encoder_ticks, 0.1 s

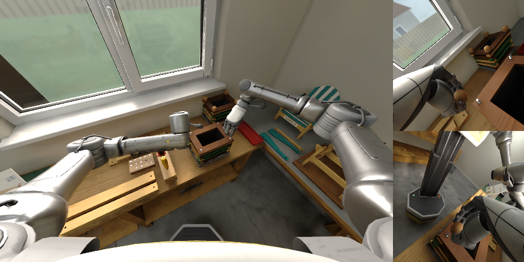R joints 64 47 -64 81 115 -87 -93, 614 -201 231, 0 0 -100, -70 71 0, 23, tips 15 31 134, 25 69 135, 7 71 135, -11 65 131. L joints 49 33 -69 110 10 -87 86, 647 60 237, 18 2 -98, -98 -7 -18, 22, tips 16 -32 134, 26 -71 135, 7 -69 135, -11 -65 131. Torso joints 851. Base. Head 0 49. Camera 136 -1 787, 66 0 -75, 0 -100 0
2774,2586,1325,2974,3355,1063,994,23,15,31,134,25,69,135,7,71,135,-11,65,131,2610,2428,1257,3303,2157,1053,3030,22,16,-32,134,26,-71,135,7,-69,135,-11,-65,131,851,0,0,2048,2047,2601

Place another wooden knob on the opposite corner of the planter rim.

2774,2585,1325,2975,3355,1063,995,8,9,48,129,24,59,132,6,63,132,-11,66,131,2614,2371,1251,3260,2126,1013,3066,7,12,-51,127,23,-56,131,7,-63,133,-11,-65,131,851,0,0,2048,2045,2601
